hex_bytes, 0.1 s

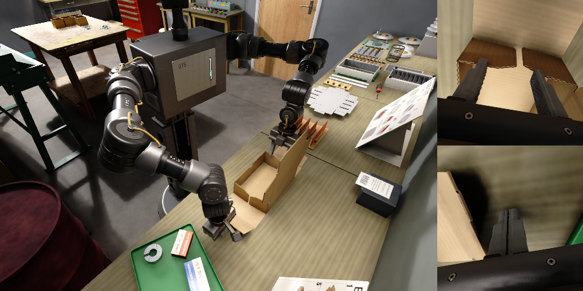R 2 758 397, 9 99 10, -64 13 -76, 0. L 247 696 710, -10 99 -10, 77 1 -64, 56. Base. Camera 776, -1 66 75, 100 1 0

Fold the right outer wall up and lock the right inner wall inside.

7FA806806800800800F458008008008008008007E7800800800
